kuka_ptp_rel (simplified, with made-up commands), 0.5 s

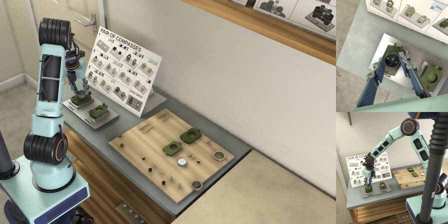R joints -33 29 20 107 -22 32 24, 400 404 90, 20 18 -96, 67 -74 1, 39. Torso joints 352. Base. Camera -271 -859 1147, 53 54 -65, 72 -69 2

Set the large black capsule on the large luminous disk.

PTP_REL {A1 -0.75, A2 1.23, A3 -0.81, A4 0.12, A5 -0.80, A6 -1.35, A7 0.82}
GRIP(31.6)
